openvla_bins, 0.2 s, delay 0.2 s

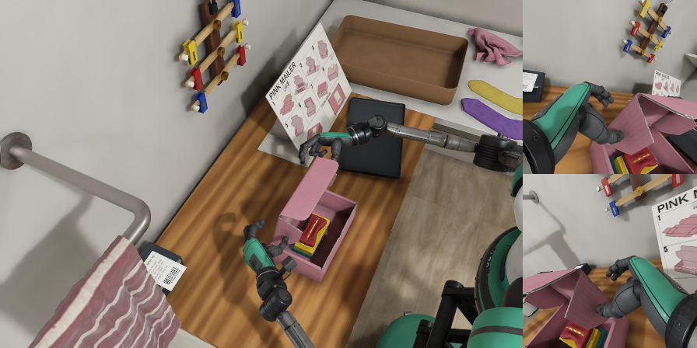R 153 -28 1327, -50 86 -13, -86 -48 15, 59, tips 15 6 125, 24 81 125, 6 81 125, -10 41 66, -22 39 60. L 26 152 1193, 40 -40 83, 85 50 -17, 60, tips 15 -6 125, 23 -81 126, 7 -81 125, -10 -40 66, -21 -39 59. Base. Camera 1195, -4 -62 -79

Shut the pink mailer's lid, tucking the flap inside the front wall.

136 117 136 128 128 128 140 128 130 128 128 128 128 128 128 128 128 128 128 128 128 128 120 139 120 128 128 128 144 128 126 128 128 128 128 128 128 128 128 128 128 128 128 128 128 128 128
